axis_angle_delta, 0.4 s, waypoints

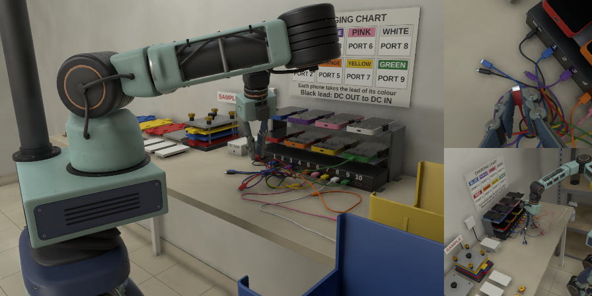R 491 192 87, 16 24 -96, 98 -17 12, 15. Base. Camera -117 -689 417, 47 84 -28, 87 -50 -3

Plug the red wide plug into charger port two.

position: 4.6 1.7 -1.0; rotation: 0.08 0.08 -0.99 34.7; gripper: 0.0
base: 0.0 0.0 0.0
